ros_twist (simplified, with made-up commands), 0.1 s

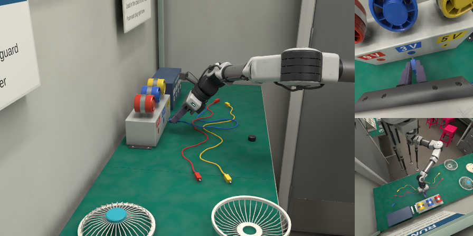R 856 -261 850, 64 -17 -75, -26 -96 0, 12. Base. Camera 973 953 1365, -9 -92 -39, -99 10 0

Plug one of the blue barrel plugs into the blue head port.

twist: {linear: {x: 0.036, y: -0.009, z: -0.003}, angular: {x: 0.00, y: 0.00, z: 0.00}}
gripper: {position: 0.000}
cmd_vel: {linear: {x: 0.000, y: 0.000}, angular: {z: 0.00}}
